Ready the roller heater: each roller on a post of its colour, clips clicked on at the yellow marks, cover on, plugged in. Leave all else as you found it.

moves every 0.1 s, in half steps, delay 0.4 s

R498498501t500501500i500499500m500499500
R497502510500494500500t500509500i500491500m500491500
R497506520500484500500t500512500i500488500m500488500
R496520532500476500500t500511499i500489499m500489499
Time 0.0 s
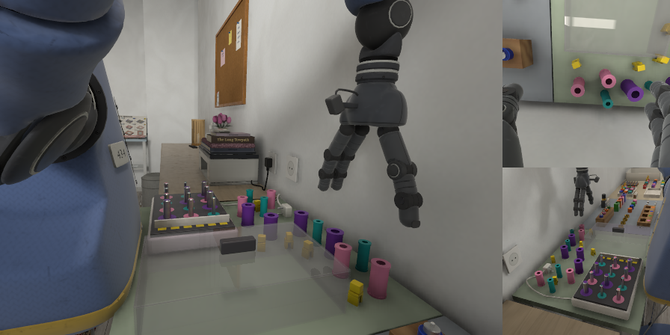C511 R547531356500600500468500595153t500408677i515590678m485590678e530418251

R497540545501472498500t500508499i500490499m500490499
R498554547501472498500t500506500i500489500m500489500e540512552
R497558543500474500500t500506500i500488500m500488500e539516549
R496552532500478500500t500506500i500488500m500488500e534520538
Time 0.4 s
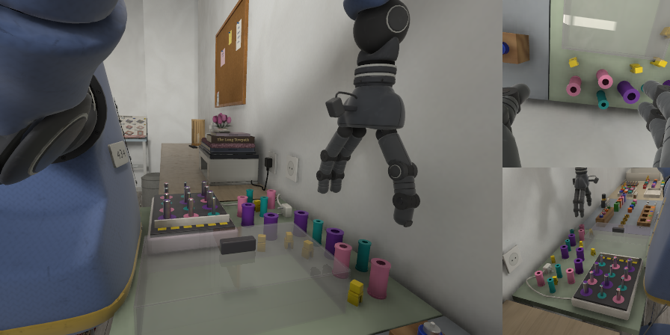C511 R547534360499600500458500591135t500420677i515578678m485578678e533418255

R496542522501484498500t500507500i500488500m500488500
R497522510502490499500t500508500i500488500m500488500
R497508503t500509500i500488500m500488500
Rt500509500i500488500m500488500
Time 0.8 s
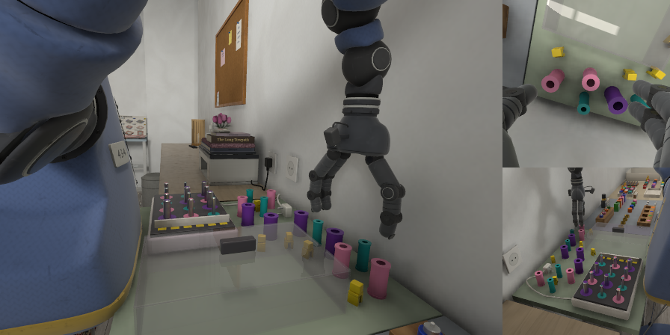C511 R547545368499600499443500582116t500427677i515565678m485565678e540419265

Rt500509500i500488500m500488500
Rt500510500i500488500m500488500
Rt500510500i500488500m500488500
R498496501t500511500i500488500m500488500
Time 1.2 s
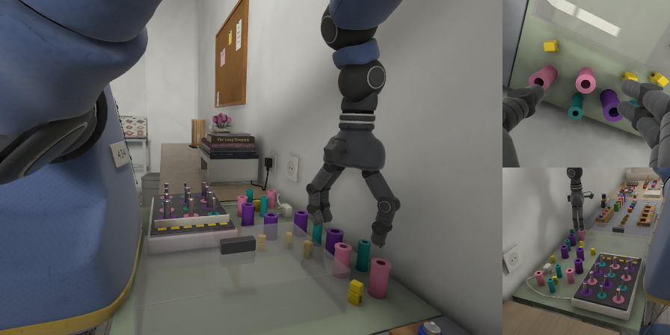C511 R547550370500600500438500578088t500439677i515549678m485549678e543422269

R495494503t500512500i500490500m500490500
Rt500512500i500495500m500495500
Rt500512500i500496500m500496500
Rt500512500i500498500m500498500
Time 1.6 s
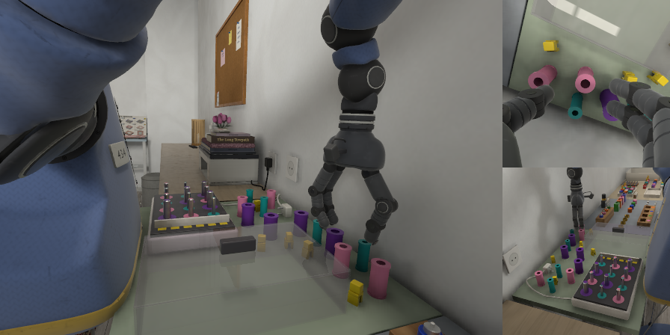C511 R547550370500600500438500578061t500451677i515534678m485534678e543422269

Rt500511497i500490497m500490497
Rt500504500i500499500m500499500
R500498500t500511497i500493498m500493498
Rt500499501i500504501m500504501 B499500500
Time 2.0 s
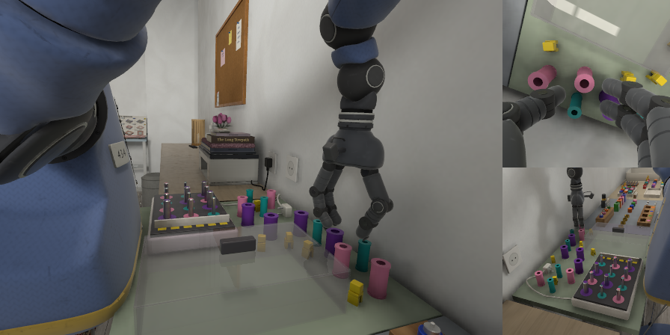C511 R547550370500600500438500578042t500464677i515528678m485528678e543422269

R502498501i500504501m500504501 B498501500
R502496501 B498501500
R504496501 B497502500
R506498500 B497502500
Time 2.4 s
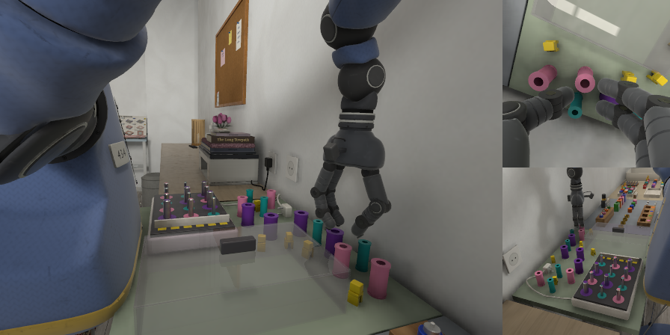C511 R547550370500600500438500578024t500476675i515522677m485522677e543422269

R506498500 B496502500
R508498500 B495502500
R508496500 B495503500
R509496498 B494503500
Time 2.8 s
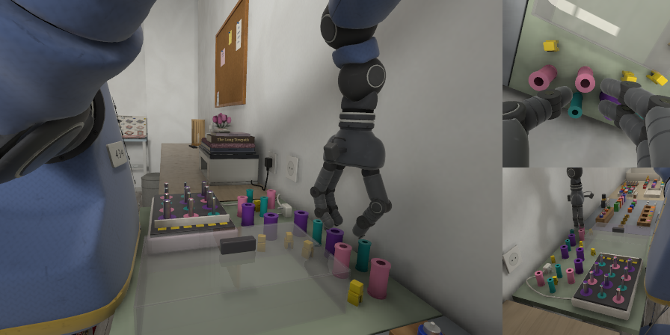C511 R547550370500600500438500578034t500471676i515527678m485527678e542422269

R513498499 B493503500
R513498499 B493504500
R515498500 B493504500
R515498500 B492504500
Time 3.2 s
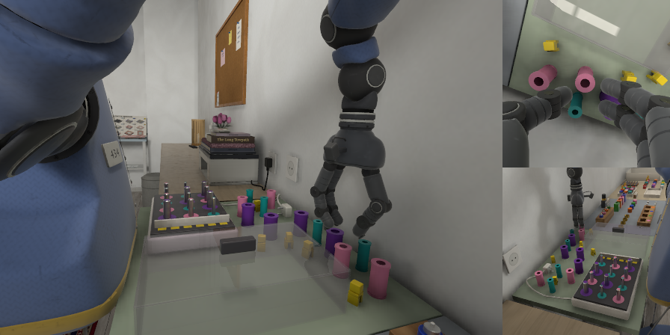C511 R547549370500600500438499578034t500471676i515527678m485527678e540423269

R517496498e499500498 B491504501
R518496496 B491505501
R519496497 B491505500
R519498497 B490505500
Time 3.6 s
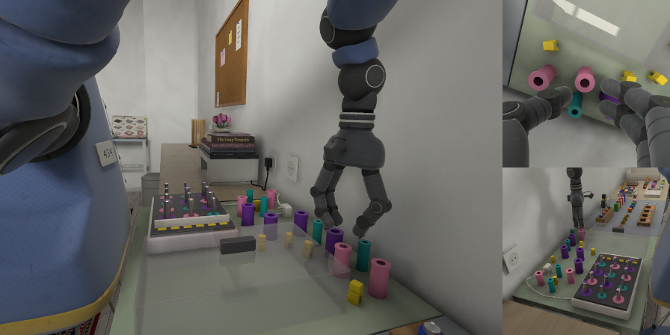C511 R547550370500600500438499578034t500471676i515527678m485527678e536424269

R521498497 B489506500
R521498497 B489506500
R521496499 B489506500
R523498498 B488506500
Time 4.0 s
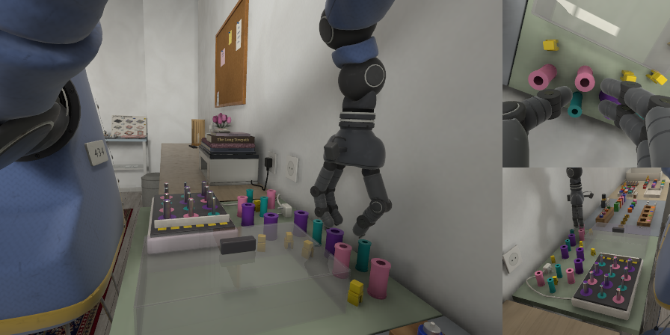C511 R547549370500600500438499578034t500471676i515527678m485527678e533424269

R526498496 B487506500
R526496496 B487507500
R526496496e501500502 B487507501
R527498499 B487507501
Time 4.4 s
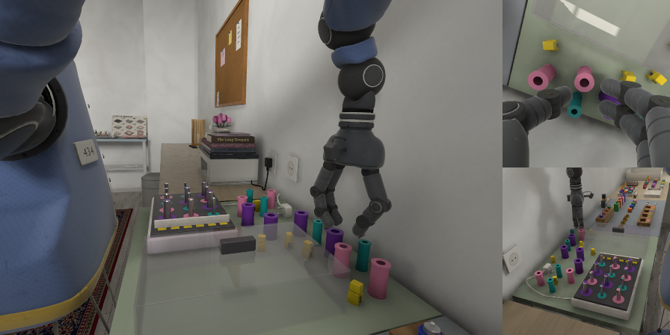C511 R547550370500600500438499578034t500471676i515527678m485527678e527425270

R528498497 B487507500
R528496495 B486507500
R528496495 B485507500
R530496497 B485507500
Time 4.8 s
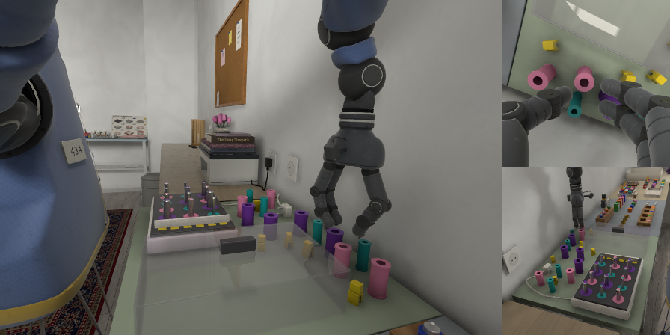C511 R547550371500600500438500578034t500471676i515527678m485527678e522425271

R530496497 B486508500
R532498496 B486508500
R532498496 B485508500
R530496495e503502505 B484508501
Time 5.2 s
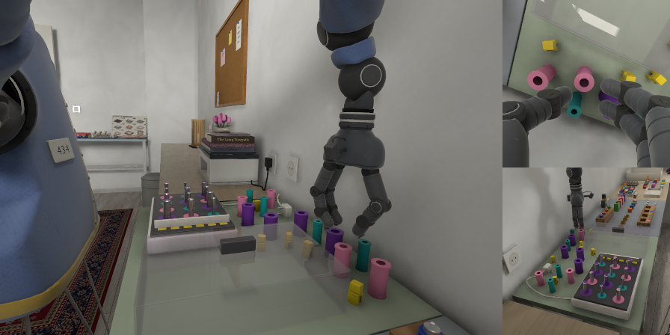C511 R547550370499600500438499578034t500471676i515527678m485527678e516426272

R528496495 B485508501
R530496495 B485508500
R532498496 B484508500
R532498496 B484508500
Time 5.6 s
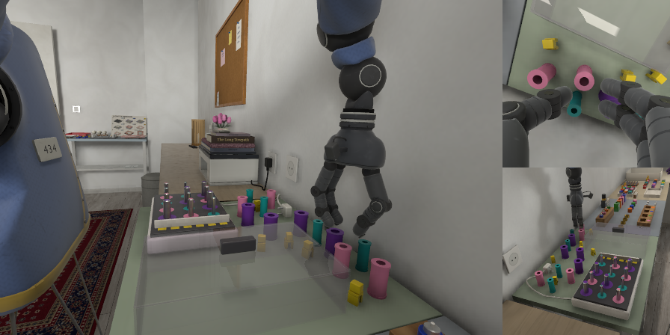C511 R547550371499600500438499578034t500471676i515527678m485527678e508427275

R530496495 B485508500
R532496496 B485508500
R532498498e505502512 B485508501
R532496498 B485508501
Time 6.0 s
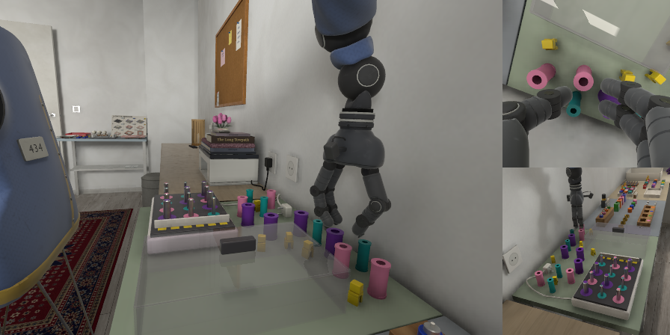C511 R547550371499600500438499578034t500471676i515527678m485527678e503427276

R532494496 B485508500
R531496494 B484508500
R530498495 B485507500
R528498497 B485507500
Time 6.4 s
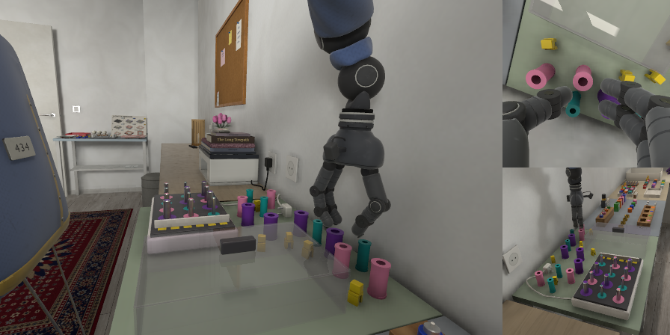C511 R547550372499600500437499578034t500471676i515527678m485527678e495428281

R530498495 B485508500
R530496497 B486508501
R527494499 B486507500
R530498497e507502514 B486507500
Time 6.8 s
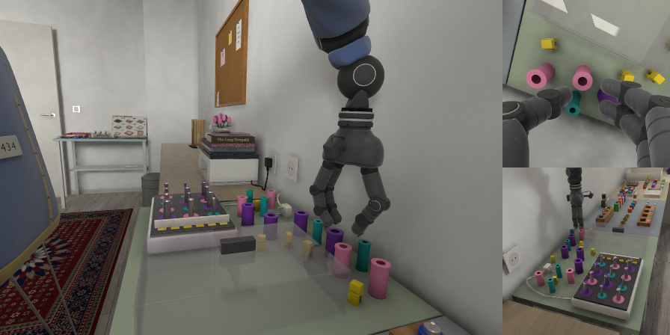C511 R547550371500600500438499578034t500471676i515527678m485527678e489429283

R528498495 B487507500
R526494496 B487507500
R526496496 B487507500
R526496496 B487506501
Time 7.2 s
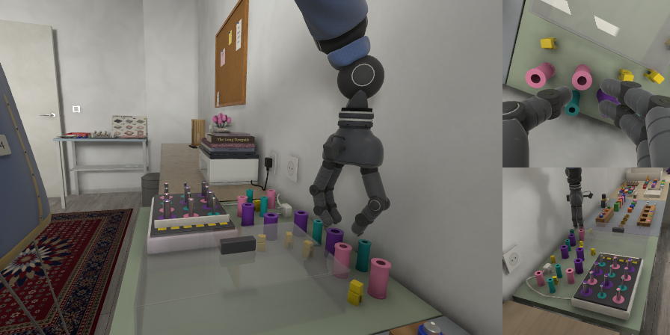C511 R547550371499600500437500578034t500471676i515527678m485527678e485430286

R523496498 B488506501
R523498498 B488506500
R523498500 B489506500
R521496497 B489506500
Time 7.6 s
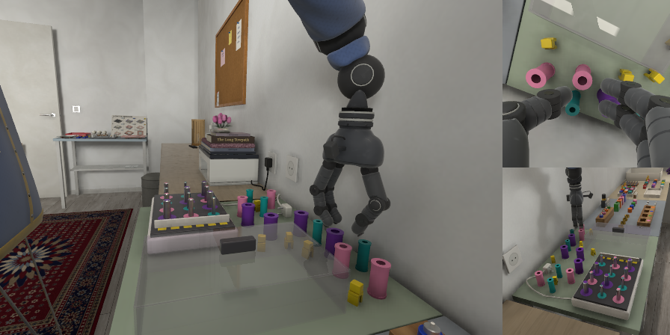C511 R547550372499600500437500578034t500471676i515527678m485527678e478430291

R519496497 B489506500
R518496496 B490505500
R517496498 B491505500
R519498499 B491505500
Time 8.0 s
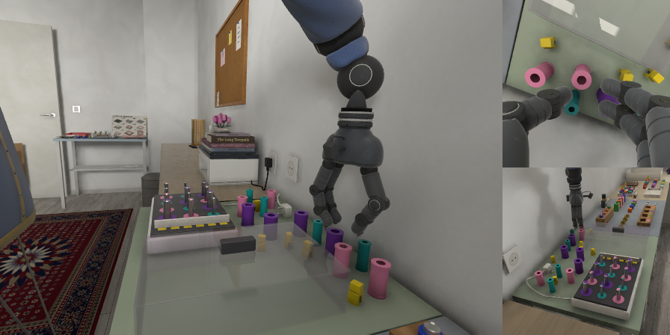C511 R547550372500600500437500578034t500471676i515527678m485527678e475431293

R516498500 B491504500
R515494500 B492504500
R513496497e505502514 B493504501
R513498499 B494503500
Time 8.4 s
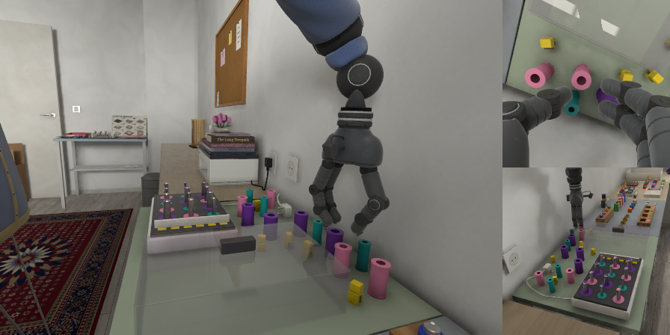C511 R547550372499600500437500578034t500471676i515527678m485527678e470432297

R512496501 B494503500
R511496499 B494503500
R507496498 B495503500
R506496500 B496502500
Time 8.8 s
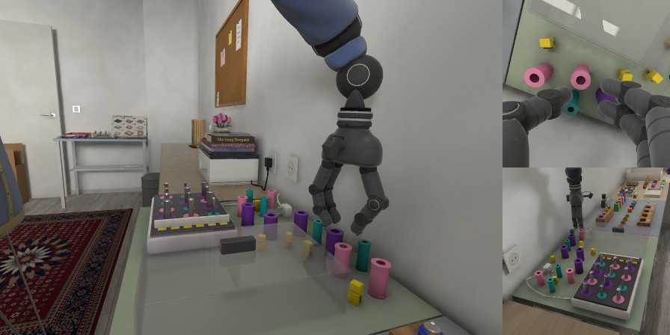C511 R547550372500600500437500578034t500471676i515527678m485527678e468432299

R506498500 B496502500
R504498499 B496502500
R502496501
B498501500
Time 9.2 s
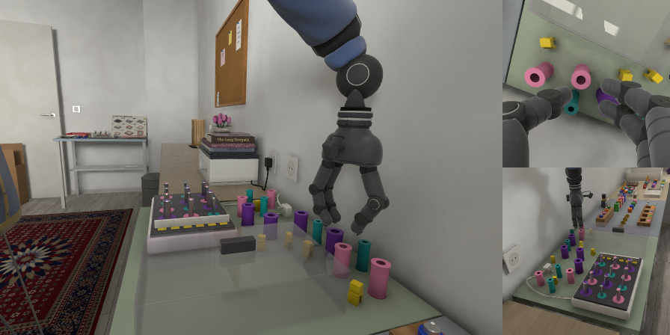C511 R547549372500600500437500578034t500471676i515527678m485527678e466432302

R502498501
hold
hold
hold
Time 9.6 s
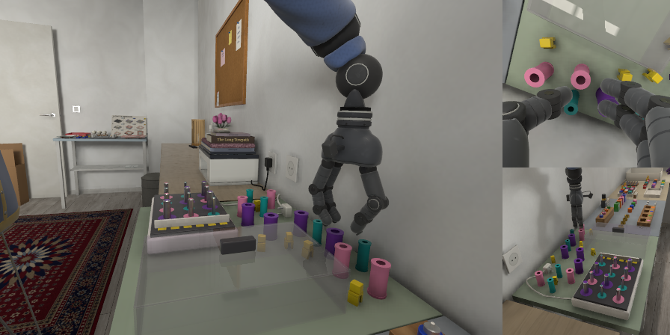C511 R547549372500600500437500578034t500471676i515527678m485527678e465432302

R497502495
R497508487500502500500e510526486
R498510485e513534481
R500512485500502500500e512530485
R498520493e512526495
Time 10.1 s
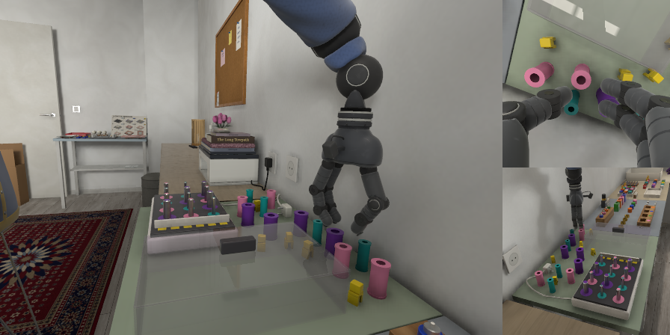C511 R547550372500600500437500578034t500471676i515527678m485527678e464433302

R496528499
R498532501
R498532501
R498524501
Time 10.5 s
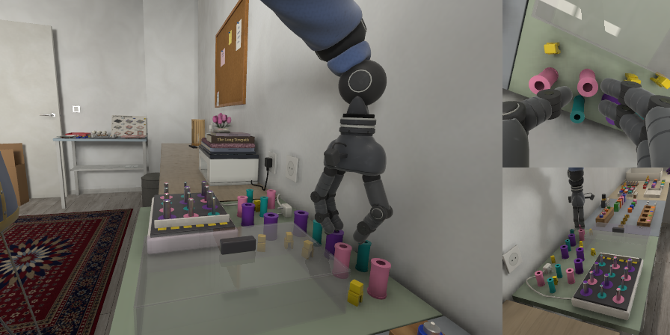C511 R547554369500600500438500579034t500471676i515527678m485527678e466438298

R498512501
R498502501
hold
hold
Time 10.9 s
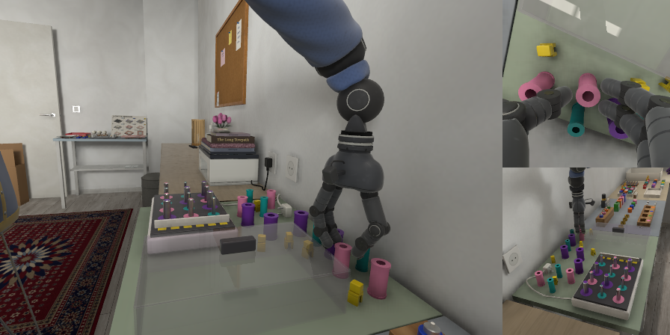C511 R547561369499600500438500579034t500471676i515527678m485527678e468442298

R498498501t500504500i500495500m500495500
hold
Rt500504500
Rt500504500i500495500m500495500
Rt500504500m500495500
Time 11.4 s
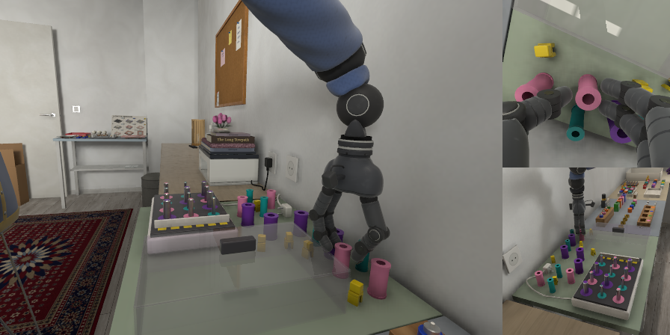C511 R547562369500600500438500579034t500471676i515527678m485527678e468442298

Rt500499500i500495500m500501500
Ri500499500m500501500
Rt500507498i500497499m500494498
Rt500513496i500493497m500490497
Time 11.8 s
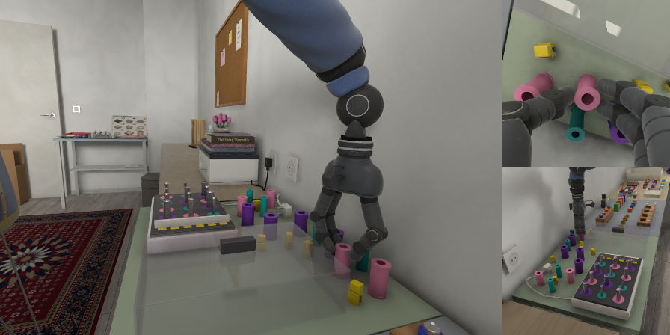C511 R547562369500600500438500579024t500476677i515521678m485522678e468442298

Rt500510497i500495498m500492498
R498486501t500510497i500494498m500491498
R498468501t500510496m500491497
R496446501t500511497i500493498m500490497
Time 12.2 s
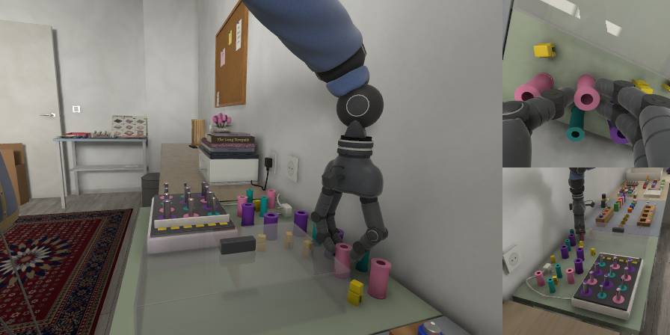C511 R547562369500600500438500579022t500476676i515519678m485522678e468442298

R493426502t500511496e487468509
R477418510i500492497e481460508
R452418525t500511496m500489496e479458501
R429430533t500512496
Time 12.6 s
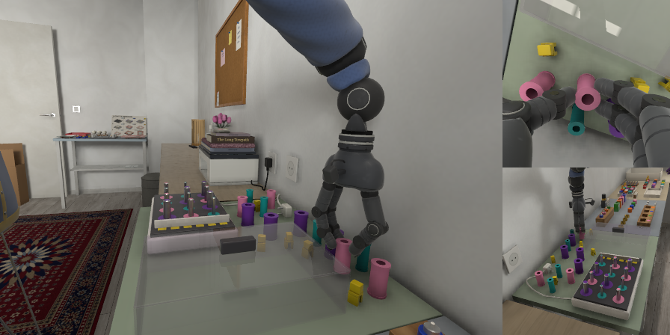C511 R547558369500600500438500579021t500477676i515519678m485521678e468441297

R415444540t500513495i500491497m500488496
R408462544t500515494i500489496m500487495
R404472549e486482496
R402478551e488482499
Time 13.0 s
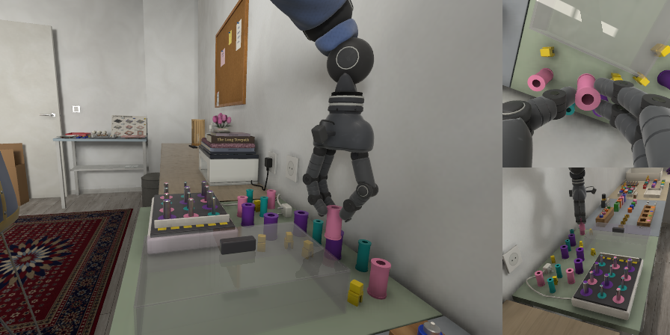C511 R538540373500600500438500579020t500477676i515519678m485521678e461430296

R400484550e492488500
R398488550e496492501
R399494548e498494506
R400496550e499496510
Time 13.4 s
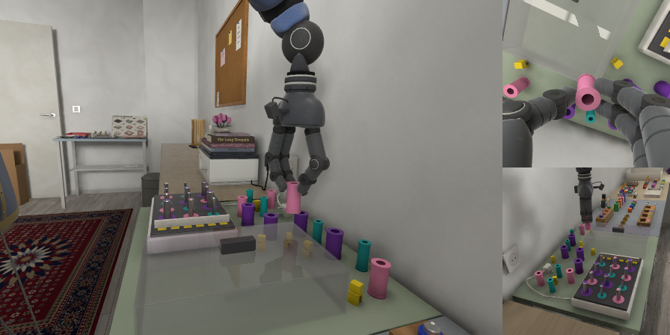C511 R521534382501600500438501579020t500478676i515518678m485521678e458425293

R400498552e502498515
R398502550e503498519
R398504550e505496522
R405508547
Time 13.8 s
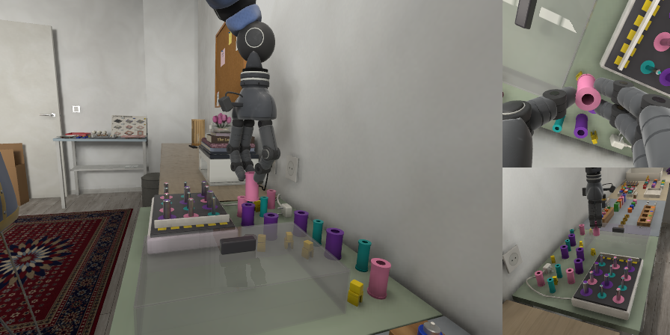C511 R496531393501600500438501579020t500478676i515518678m485521678e455421294

R415510542
R431514534
R450516526
R469512517499500502500
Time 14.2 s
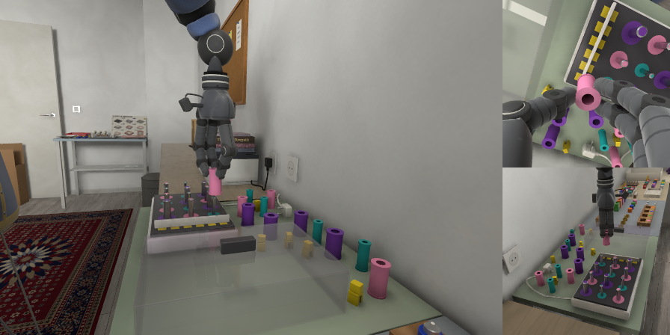C511 R475532404501600500438501579020t500478676i515518678m485521678e455419299

R485504509
hold
hold
hold
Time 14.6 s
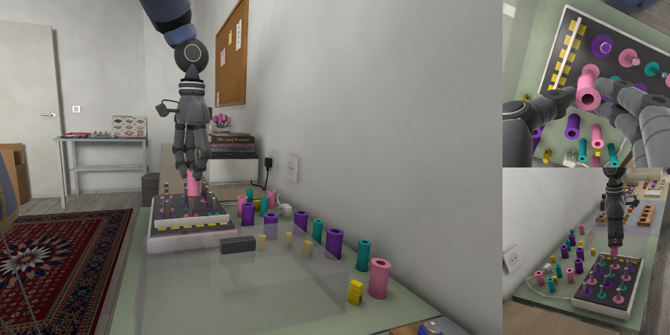C511 R465536409500600500438500579020t500478676i515518678m485521678e457420303

R498502499503500503500
R498506499505500503500
R498510499e504512485
R498512501502500501500e503508495
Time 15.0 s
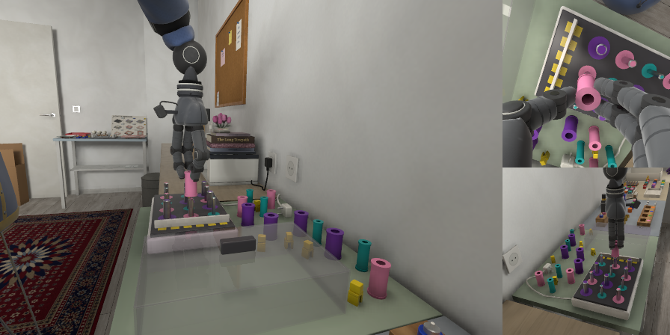C511 R464536409500600500438500579020t500478676i515518678m485521678e457420304

R498514501
R498520501
R498528501
R498534501
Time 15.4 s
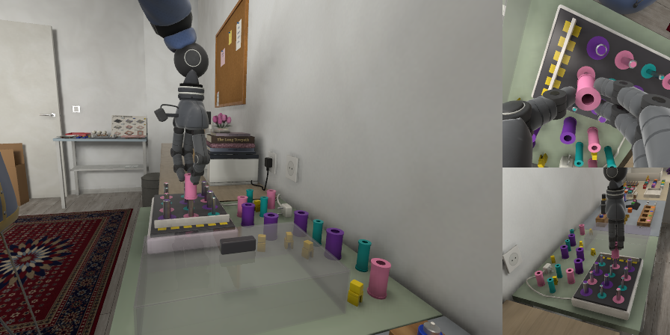C511 R464538409498600502438497579020t500478676i515518678m485521678e458422302

R498532501
R498528501
R498518501
R498508501
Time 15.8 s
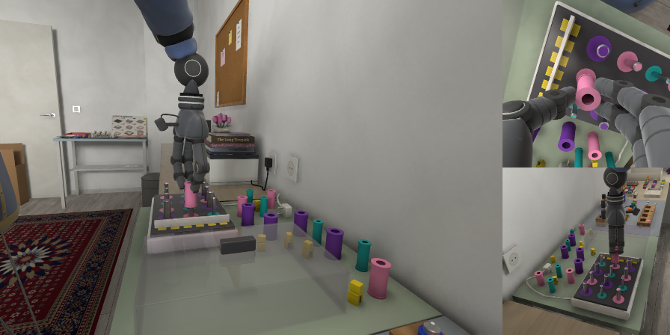C511 R464545409498600503439497579020t500478676i515518678m485521678e461426303

R496502501
hold
hold
hold
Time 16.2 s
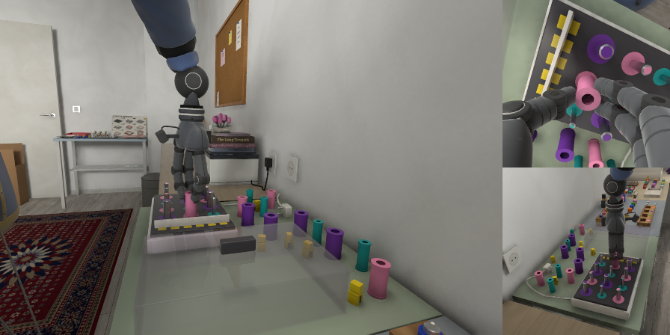C511 R464550409498600503439497579020t500478676i515518678m485521678e463429303

R498500499t500507498i500495498m500493498
Rt500499500i500499500m500499500
Rt500498500i500501500m500501500
R498496501t500498500i500503500m500503500e498496501
R498482501t500497500i500504500m500504500
R499464502t500496500i500507500m500505500
R507448498500498500500
